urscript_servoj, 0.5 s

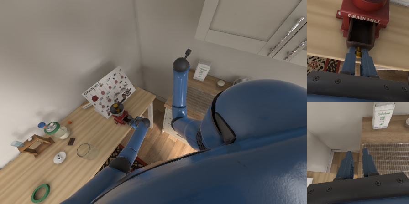R joints 26 24 121 -19 -96 -167, 559 -540 413, 49 -59 -64, -76 -65 0, 23. L joints -48 25 49 -46 -69 -87, 546 -83 38, 61 34 -72, 48 -87 0, 16. Torso joints 814. Base. Camera 109 -64 893, 51 -28 -82, -49 -87 -1
servoj([0.4473, 0.4262, 2.1082, -0.3297, -1.6821, -2.9107]) # right
rq_move(192) # right
servoj([-0.8375, 0.4335, 0.8544, -0.8067, -1.2002, -1.5185]) # left
rq_move(211) # left
set_torso([0.814])
set_base([0.000, 0.000, 0.0000])

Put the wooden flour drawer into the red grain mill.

servoj([-0.7377, 0.5040, 0.7344, -0.8255, -1.0963, -1.5487]) # left
rq_move(254) # left
set_base([0.000, 0.000, -0.0002])
